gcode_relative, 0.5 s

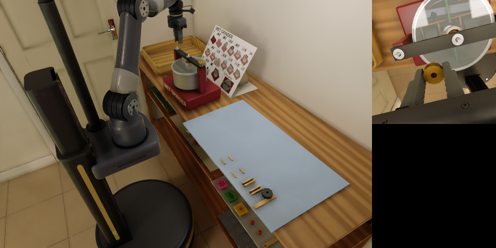R 482 333 316, 0 -1 -100, 11 -99 1, 28. Base. Camera -44 -858 841, 31 70 -65, 89 -46 -7

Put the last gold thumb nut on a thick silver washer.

G91 G1 X17.2 Y66.5 Z-10.5 A-0.2 B0.1 C10.6 S0.4
